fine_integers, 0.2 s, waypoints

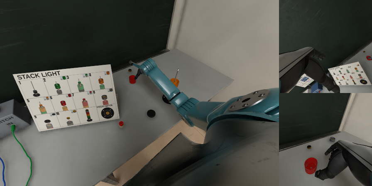R 604 -412 86, 45 21 -87, 42 -91 0, 42, tips 15 7 124, 15 86 126, 7 43 74. L 398 -68 701, 12 0 -99, -99 0 -12, 96, tips 15 12 123, 21 -106 124, 4 -106 125. Base. Camera 123 -48 580, 52 -41 -75, -61 -79 0
60376,-41232,8584,-28585,-6342,-7680,4209,1482,744,12434,1523,8574,12574,661,4333,7398,39785,-6758,70057,-21611,21610,-1270,9600,1519,1197,12310,2119,-10567,12424,408,-10621,12529,0,0,0

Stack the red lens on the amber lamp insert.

60453,-41262,8575,-28572,-6365,-7688,4249,1488,727,12433,1529,8576,12571,621,4352,7340,39772,-6769,70060,-21614,21614,-1271,9600,1519,1197,12310,2119,-10567,12424,408,-10621,12529,-1,-1,0
